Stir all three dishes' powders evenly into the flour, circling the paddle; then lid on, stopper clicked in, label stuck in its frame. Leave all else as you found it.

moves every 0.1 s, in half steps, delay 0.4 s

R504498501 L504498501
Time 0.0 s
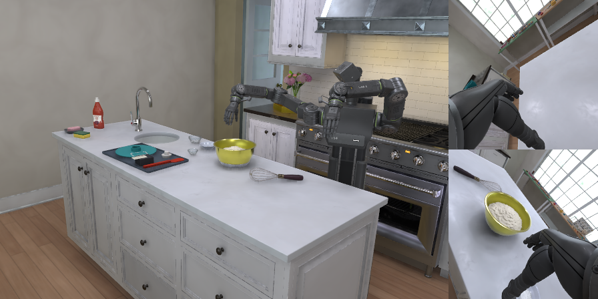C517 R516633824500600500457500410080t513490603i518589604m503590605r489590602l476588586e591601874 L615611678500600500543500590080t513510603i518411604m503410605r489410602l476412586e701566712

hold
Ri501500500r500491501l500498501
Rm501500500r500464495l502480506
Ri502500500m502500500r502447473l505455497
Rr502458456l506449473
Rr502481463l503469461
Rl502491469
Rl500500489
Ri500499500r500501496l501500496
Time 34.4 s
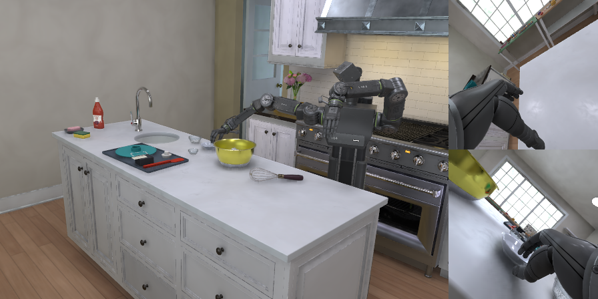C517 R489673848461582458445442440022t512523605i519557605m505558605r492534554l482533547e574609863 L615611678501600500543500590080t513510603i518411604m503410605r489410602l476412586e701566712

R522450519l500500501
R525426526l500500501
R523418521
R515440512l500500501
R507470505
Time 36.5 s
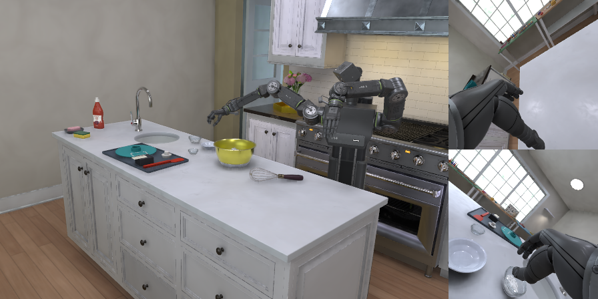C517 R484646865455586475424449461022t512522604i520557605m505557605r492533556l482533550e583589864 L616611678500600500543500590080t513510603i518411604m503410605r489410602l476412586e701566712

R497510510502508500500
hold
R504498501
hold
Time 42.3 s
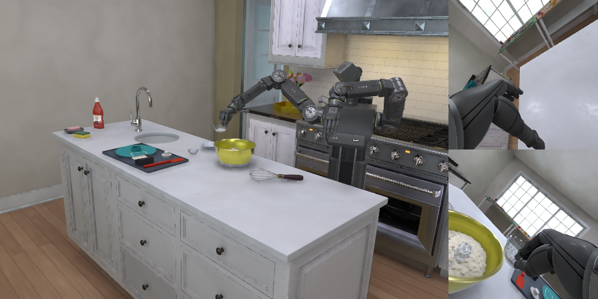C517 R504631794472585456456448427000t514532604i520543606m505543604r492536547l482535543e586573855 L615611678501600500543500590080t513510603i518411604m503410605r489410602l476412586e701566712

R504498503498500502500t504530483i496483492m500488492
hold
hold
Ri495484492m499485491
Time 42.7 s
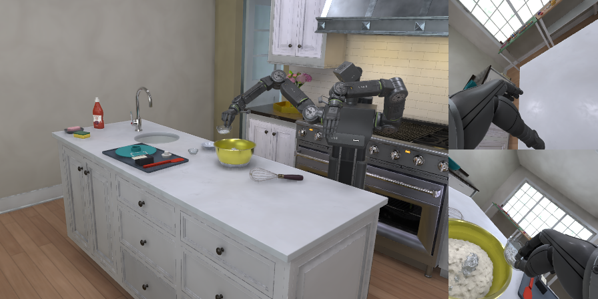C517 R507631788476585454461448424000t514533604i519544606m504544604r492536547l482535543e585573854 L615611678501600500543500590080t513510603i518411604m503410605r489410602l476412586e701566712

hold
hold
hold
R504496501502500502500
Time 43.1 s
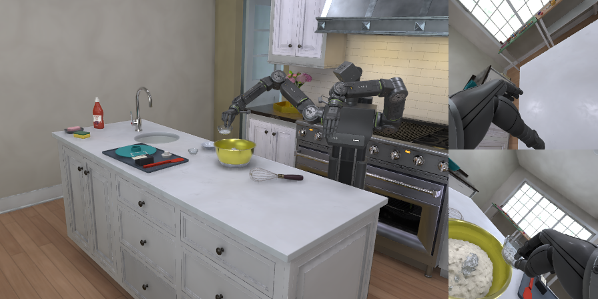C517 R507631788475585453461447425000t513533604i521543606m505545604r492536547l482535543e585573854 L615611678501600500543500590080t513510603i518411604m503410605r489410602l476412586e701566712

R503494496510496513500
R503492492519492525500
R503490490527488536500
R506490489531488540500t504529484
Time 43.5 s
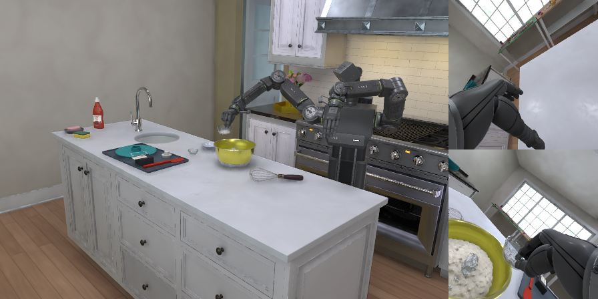C517 R507631788475585453461447425000t513533604i519544606m505545604r492536547l482535543e585573854 L615611678501600500543500590080t513510603i518411604m503410605r489410602l476412586e701566712

R508490487533488543500
R508492487532486545500
R510494487532486545500
R512496485530486544500
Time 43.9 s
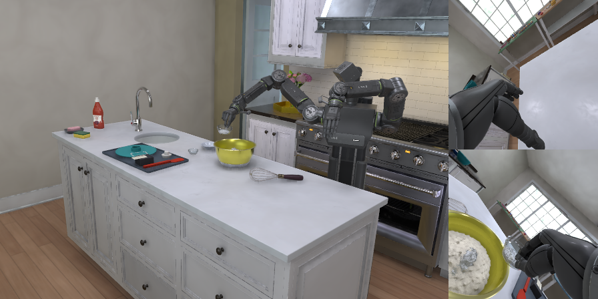C517 R506630787466585460471450418000t513533604i519544606m505545604r492536547l482535543e586572854 L615611678501600500543500590080t513510603i518411604m503410605r489410602l476412586e701566712

R514496486528486546500
R514498484528486546500
R516500484528486546500
R518502484528486546500
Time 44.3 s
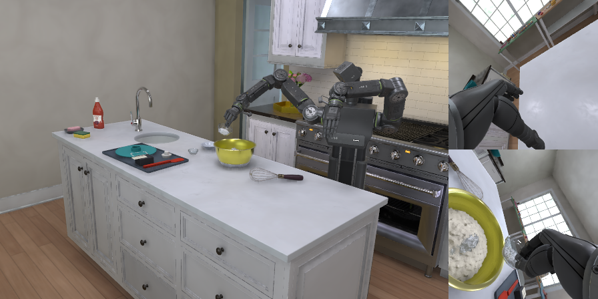C517 R506629785446580474490463407000t512533604i519544606m505545605r492536547l482535543e587572855 L616611678501600500543500590080t513510603i518411604m503410605r489410602l476412586e701566712

R520504485526484548500
R520506485526484548500
R522508485524486548500
R522508487524486548500
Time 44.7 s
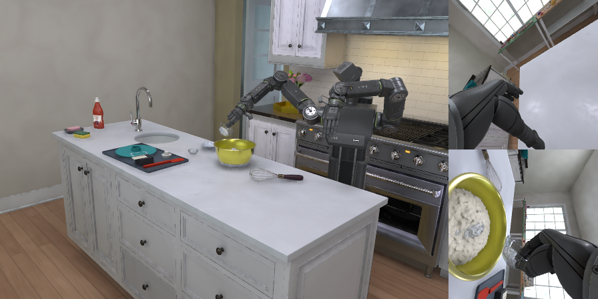C517 R508629782427566482506481402000t512533604i519543606m505545605r492536547l482535543e588575859 L615611678501600500543500590080t513510603i518411604m503410605r489410602l476412586e701566712

R524508487524486550500
R524508487524484550500
R524508489522484549500t503529484
R524508489520484549500
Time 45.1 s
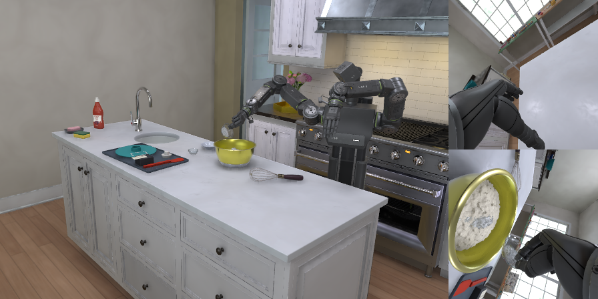C517 R510630779412545484519501402000t512533604i519543605m505545605r492536547l482535543e587583864 L615611678501600500543500590080t513510603i518411604m503410605r489410602l476412586e701566712

R525508491520486549500
R525510491519486551500
R525510493519486551500
R523510495517484551500
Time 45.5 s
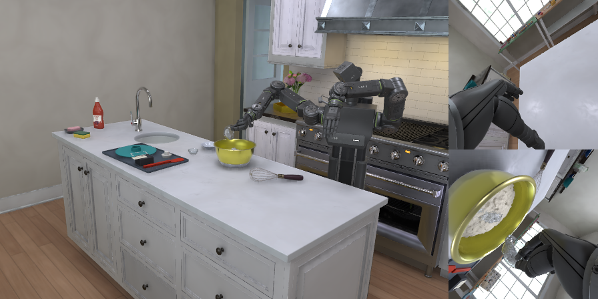C517 R513630777404518480524522405000t512534604i519543605m505545605r492536547l482535543e586591868 L615611678501600500543500590080t513510603i518411604m503410605r489410602l476412586e701566712

R521508495516486547500
R519508496513488540500
R514504498509492525500
R508500499504496513500
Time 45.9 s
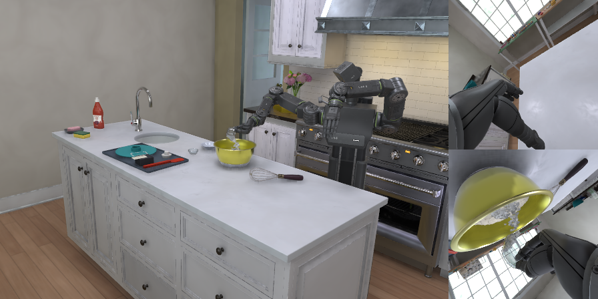C517 R517632775405491471523541411000t511533604i519543605m505545605r492536547l482535543e585601871 L615611678501600500543500590080t513510603i518411604m503410605r489410602l476412586e701566712

Rt502522490i498489495m499487493r500501500
Rt502520491i499490496m499488493
hold
Ri498492497m496486492
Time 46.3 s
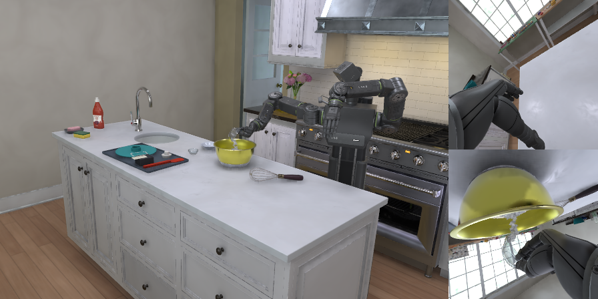C517 R521633773412470463517553417000t511533604i519543605m505545605r492536547l482535543e586608872 L615611678501600500543500590080t513510603i518411604m503410605r489410602l476412586e701566712

Rt502522490i498495498m496486491
hold
R504498501t503522490i498493497m498487492
hold
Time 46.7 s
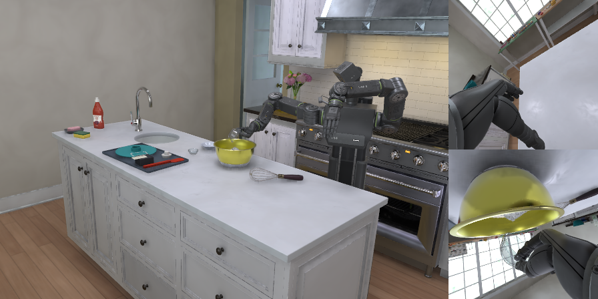C517 R521633773413469462517554418000t511533604i520542605m508545605r492536547l482535543e586609873 L616611678501600500543500590080t513510603i518411604m503410605r489410602l476412586e701566712

R500494502497502492500m499488493
R493486505491506477500m501490495
R487478508483512459500
R482470512479516447500m498487493
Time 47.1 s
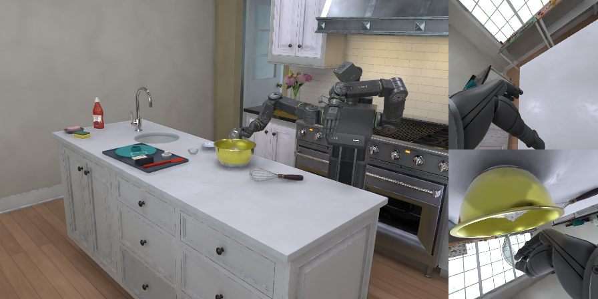C517 R521633773413469462517554418000t511533604i520543605m506545604r492536547l482535543e586609873 L615611678501600500543500590080t513510603i518411604m503410605r489410602l476412586e701566712

R478466513476518438500
R476464513475520434500
R474464517473522434500t503523490i498491497m500488493
R471466520471522433500t504526487i497489495m501487492
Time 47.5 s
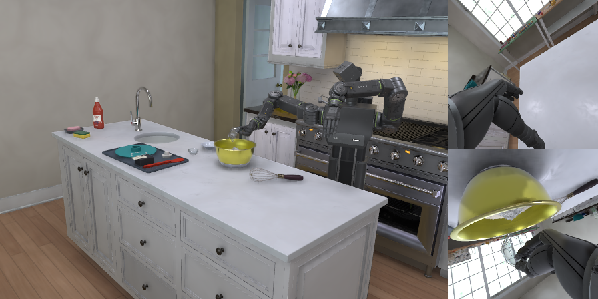C517 R519631774408479466520548415000t512533604i520543605m507546605r492536547l482535543e586605872 L615611678501600500543500590080t513510603i518411604m503410605r489410602l476412586e701566712

R466480540464524441500t504529485i496488495m500485491
R456500573458530450500t505531483m499484490
R446522604455538460500i496488495m500485491
R439536623454542466500t505530484i497486493m500485490
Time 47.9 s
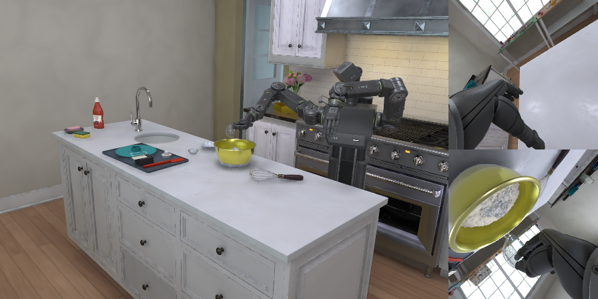C517 R515628777403509477524528407000t512533604i520543606m504545605r492536547l482535543e587590868 L615611678501600500543500590080t513510603i518411604m503410605r489410602l476412586e701566712

R438544629454542470500t505529484i497485492m498484489
R440548629454542470500
R440548629454544470500
R440546631454544470500i497488495
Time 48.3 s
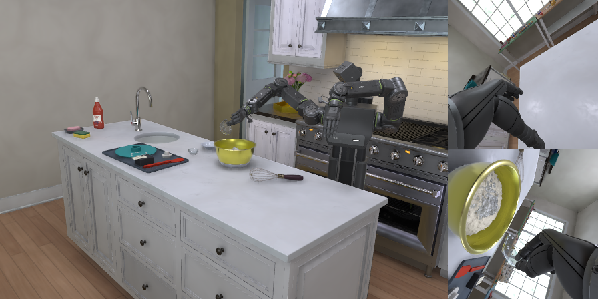C517 R506627788410541488510495401000t511533604i519543606m505545605r492536547l482535543e591588869 L616611678500600500543500590080t513510603i518411604m503410605r489410602l476412586e701566712

R440546633455544472500
R440546633455544472500
R438546633455544472500m498483489
R438546633456544470500
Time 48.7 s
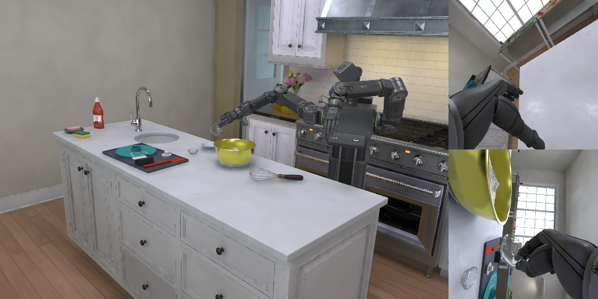C517 R495636812418557496481466408000t511533604i520542605m506545604r492536547l482535543e594600876 L615610678500600500543500590080t513510603i518411604m503410605r489410602l476412586e701566712

R437546635456544470500
R437546635456544470500
R440546629457544472500
R446546620461540475500
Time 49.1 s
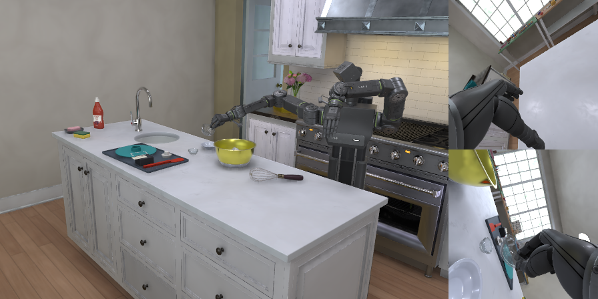C517 R484645835429570498451449430000t511533604i520543606m506545605r492536547l482535543e593606877 L615611678500600500543500590080t513510603i518411604m503410605r489410602l476412586e701566712

R457550595471532478500
R472560559484520484500
R486560526496510487500
R497550508501504492500
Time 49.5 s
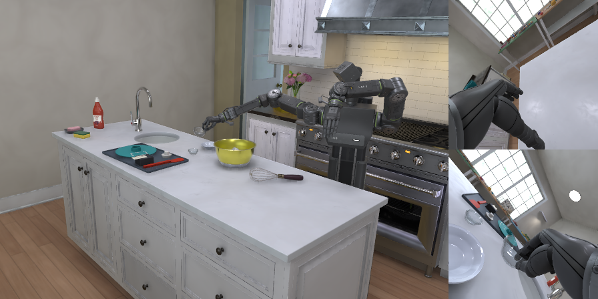C517 R473655859443582493426445462000t511533604i520543606m505545605r492536547l482535543e583604870 L615611678500600500543500590080t513510603i518411604m503410605r489410602l476412586e701566712

R502532500503502494500
R502516498
Rt506527486i497489495m499485491
Rt505521491i498492497m499488494
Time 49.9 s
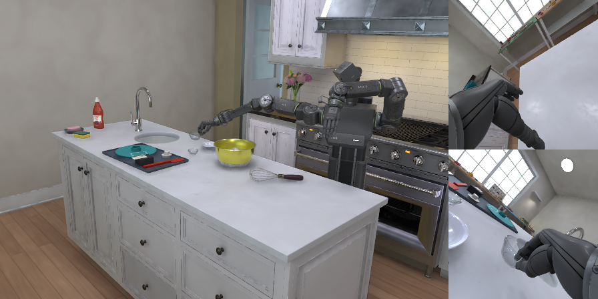C517 R467664872451586488416450480000t511533604i520543606m505545604r492536547l482535543e571612860 L615611678500600500543500590080t513510603i518411604m503410605r489410602l476412586e702566712

R504498501m499488493
Ri497492497m498487492
Rt501511496i499496499m497492496
Rt500501500i501500500m501500500
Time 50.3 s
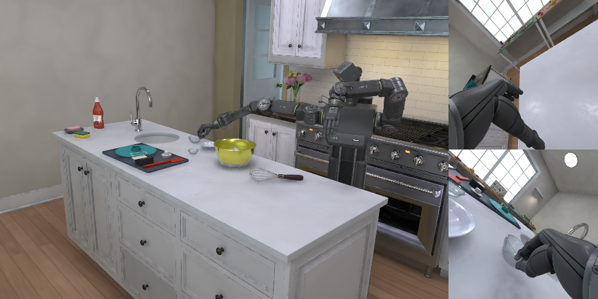C517 R466670872454588489414453481000t512533604i520543606m505545604r492536547l482535543e570615858 L616610678500600500543500590080t513510603i518411604m503410605r489410602l476412586e702566712

Rt500500499i500500499m502502501
Rt500500499i500504500m501502500
Rt500499499m500502499
Rt500499500i500503500m500503500
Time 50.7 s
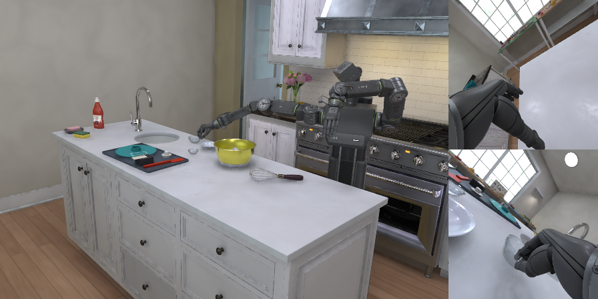C517 R466671872454588490414453481000t512532604i521544606m505544604r492536547l482535543e569615858 L615611678501600500543500590080t513510603i518411604m503410605r489410602l476412586e701566712

Rt501493500i501512499m500508500r500498502l500500501
Rt501489500i500514500m499509501r500499503l500498505
Rt501493500r500498506
Rt500498500i499505499r500500504l500499502
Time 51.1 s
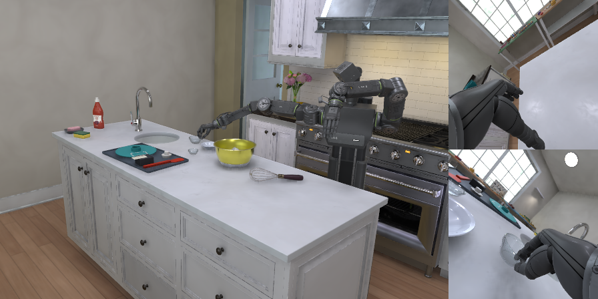C517 R466671872454588490414453481003t512529604i520544606m507547605r492536547l482535543e569615858 L615611678501600500543500590080t513510603i518411604m503410605r489410602l476412586e701566712

Rr500500502l500500501
Rr500500502l501500501
Rl501499502
Rl500500501
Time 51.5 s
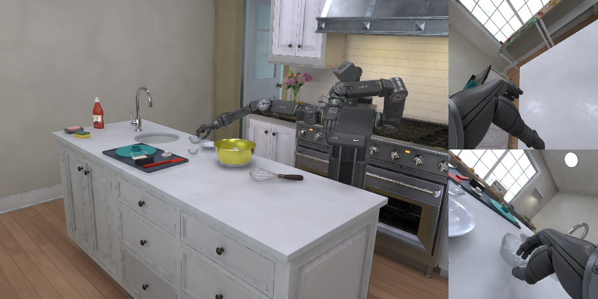C517 R466670872454588490414453481023t513520604i520556606m506556605r492535550l482533547e569615858 L615611678501600500543500590080t513510603i518411604m503410605r489410602l476412586e701566712

Rr500500501l500500501
Rr500500501
R512484504l500500501
R522462505
R529436508
R529416506
R524422503
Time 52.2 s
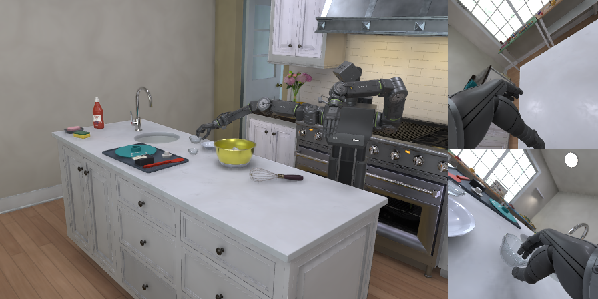C517 R466670872454588490414453481022t513521604i520557605m506557605r492534555l482533549e569615858 L615611678501600500543500590080t513510603i518411604m503410605r489410602l476412586e701566712

R514452500
hold
hold
hold
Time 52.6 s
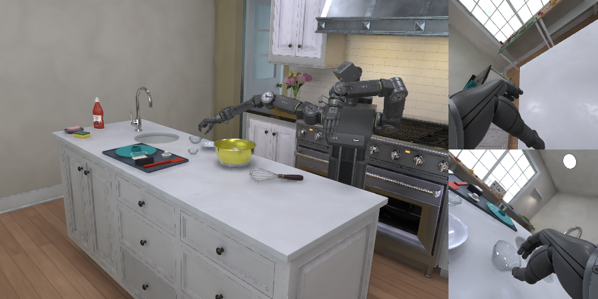C517 R470659874454588490414453481022t513521604i520557605m506557605r492534555l482533550e574605862 L616610678501600500543500590080t513510603i518411604m503410605r489410602l476412586e702566712

hold
R504496501 B499499501
B497495504
B494488508
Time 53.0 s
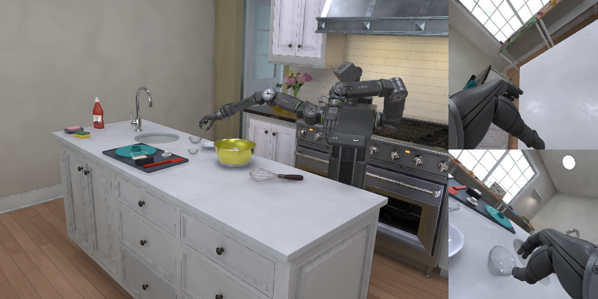C517 R471656873454588490414453481022t513521604i520557605m506557605r492534555l482533550e576601863 L615611678501600500543500590080t513510603i518411604m503410605r489410602l476412586e701566712

B491482512
B489476516
B486470520
B483464524
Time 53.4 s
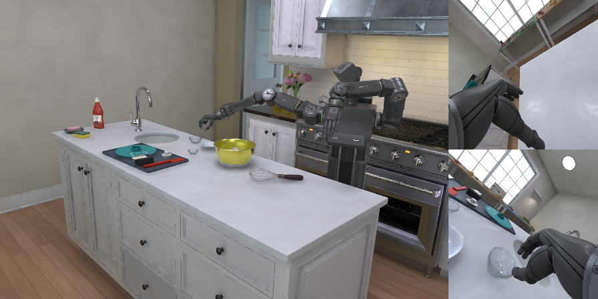C517 R470655872454588489414453480022t513521604i520557605m506557605r492534555l482533550e576601863 L616611678500600500542500591080t513510603i518411604m503410605r489410602l476412586e701566713

B481460528
B479456531
B477451533
B476447535
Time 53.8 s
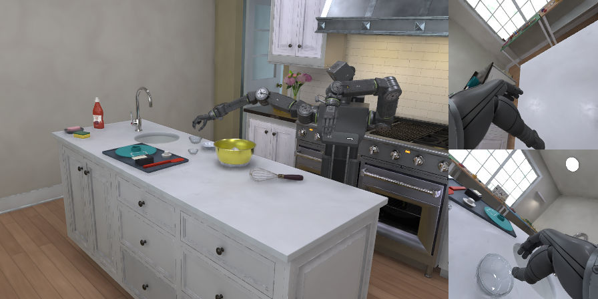C517 R460656871455588487415453477022t513521604i520557605m506557605r492534555l482533550e566601866 L614610684500600500538500592080t513510603i518411604m503410605r489410602l476412586e698566722

B475445538
B474443539
B473441540
B472439541
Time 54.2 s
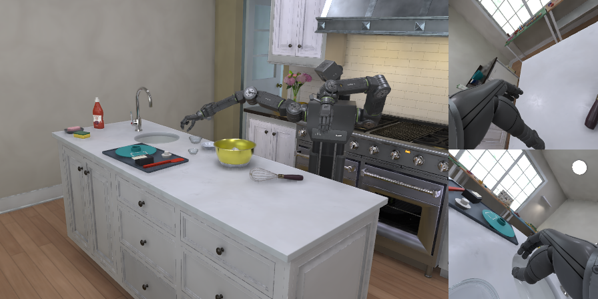C517 R442655867456588483417453469022t513521604i520557605m506557605r492534555l482533550e547601871 L612611694500600500530500595080t513510603i518411604m503410605r489410602l476412586e692566740

B472439542
B472439541
B473440540
B474442540
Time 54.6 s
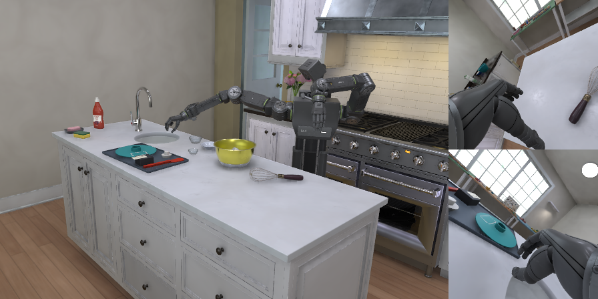C517 R415656857459588478422453458022t513521604i520557605m506557605r492534555l482533550e522601875 L607611708500600500517500599080t513510603i518411604m503410605r489410602l476412586e682566761

B475445539
B475447536
B477450533
B479454531
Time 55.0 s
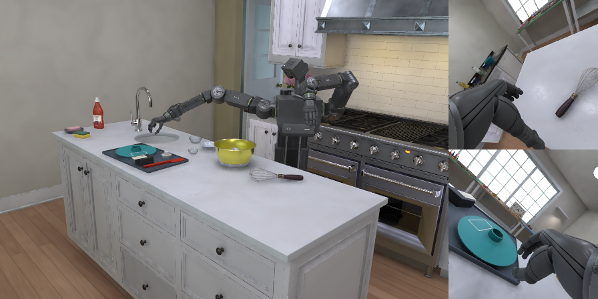C517 R391656845462588473428453449022t513521604i520557605m506557605r492534555l482533550e495601876 L600610721500600500505500600080t513510603i518411604m503410605r489410602l476412586e668566783

B481459528
B483464525
B485470521
B488475517
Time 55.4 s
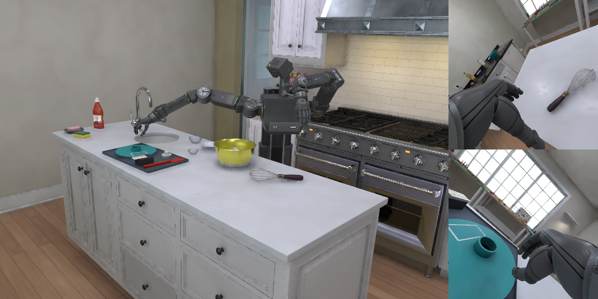C517 R372656832465588469434453442022t513521604i520557605m506557605r492534555l482533550e472601874 L593610731500600500494500600080t513510603i518411604m503410605r489410602l476412586e653566801

B491481513
B493487509
B496493505
hold
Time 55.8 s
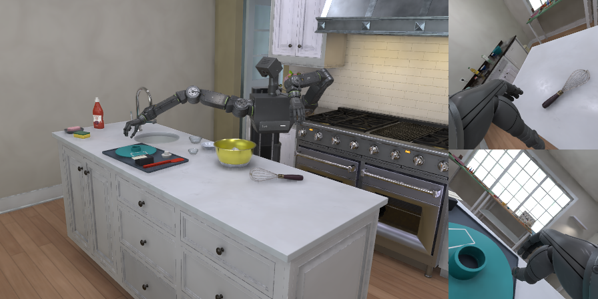C517 R360656822467588466438453437022t513521604i520557605m506557605r492534555l482533550e456600871 L588611737500600500487500599080t513510603i518411604m503410605r489410602l476412586e643566812

hold
hold
hold
hold
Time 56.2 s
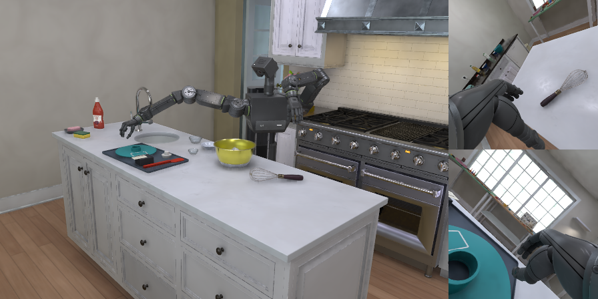C517 R356656819468588466440453436022t513521604i520557605m506557605r492534555l482533550e449600870 L586610739500600500484500599080t513510603i518411604m503410605r489410602l476412586e638566816

hold
hold
hold
R517494490502492500500t500497500i500503500m499504500
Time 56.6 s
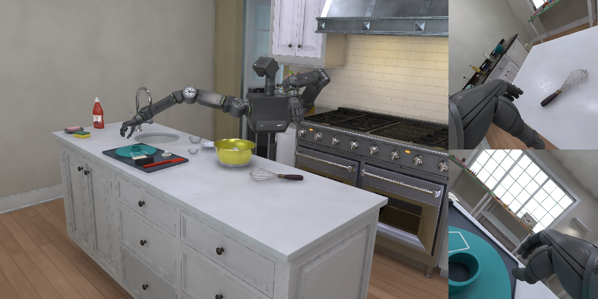C517 R357655819468588466440453436022t513521604i520557605m506557605r492534555l482533550e449601870 L586611739500600500485500599080t513510603i518411604m503410605r489410602l476412586e638566816

R531490478506482501500i500504500
R545486464510472499500
R556484455514466500500m500501500
R564482448514462500500
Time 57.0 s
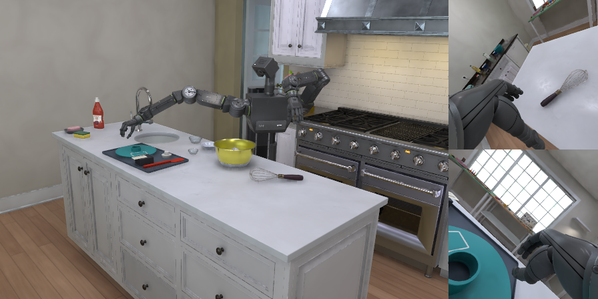C517 R357656819468588466440453435023t513521604i520557605m506557605r492534555l482533550e449601870 L586611739500600500485500599080t513510603i518411604m503410605r489410602l476412586e638566816

R568480447514460500500
R568480447514458498500
R568484447514458498500
R568488445514458498500
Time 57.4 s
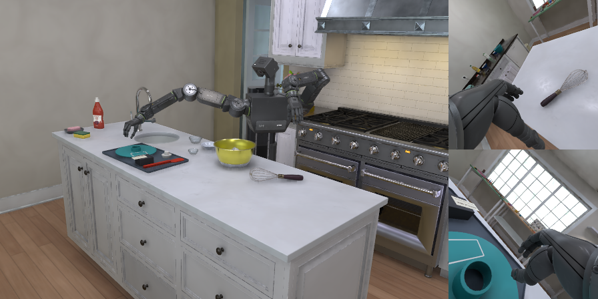C517 R363654813473590466450457425029t512519604i520561605m505561605r492534555l482533550e450596868 L586611739500600500485500599080t513510603i518411604m503410605r489410602l476412586e638566816

R568490445514460498500
R570492445514458498500
R568494445514458500500
R568498445514458500500
